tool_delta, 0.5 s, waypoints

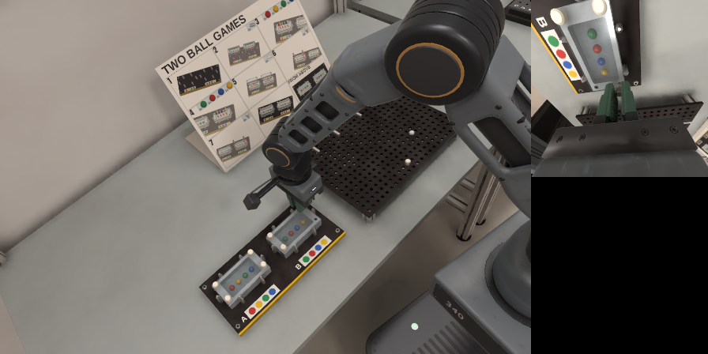R -63 719 481, 0 100 0, -67 0 74, 10. Base. Camera 751, -15 78 60, 98 19 0

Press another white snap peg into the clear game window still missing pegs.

R500500516500500500490 B500500500
